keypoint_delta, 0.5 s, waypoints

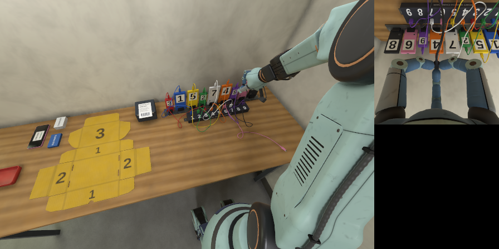R 282 464 566, -14 81 57, -94 -30 19, 11, tips 0 -14 132, 12 7 132, -12 6 132. Base. Camera 1508, 0 81 58, 100 0 0

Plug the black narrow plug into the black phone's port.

R501500502491498500511505496t500504498i497496497m500500500 B517448501
